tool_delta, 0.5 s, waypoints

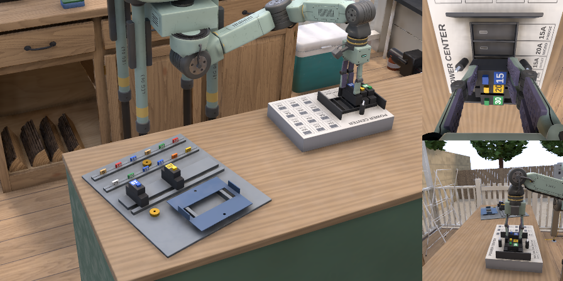R 474 1015 1817, 3 100 -4, -41 5 91, 44. Base. Camera 2005, 1 56 83, 100 -2 0

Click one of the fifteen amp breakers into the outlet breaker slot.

R499501506500500500491 B500500500
